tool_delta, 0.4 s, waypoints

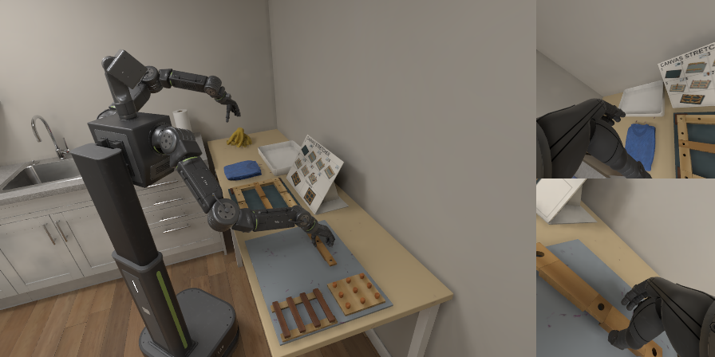R 153 819 898, 0 100 0, 96 0 28, 41, tips 13 13 105, 18 67 106, 4 66 105, -10 66 103, -23 67 92. L -213 405 1409, 0 100 0, -50 0 -86, 81, tips 13 10 103, 18 -89 104, 3 -90 105, -11 -90 102, -24 -88 86. Base. Camera 1682, -4 48 88, 100 8 0

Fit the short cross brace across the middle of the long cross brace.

R502499521500500500471t500506499i500491499m500492499r500492499l500488500 L500500500 B500500500
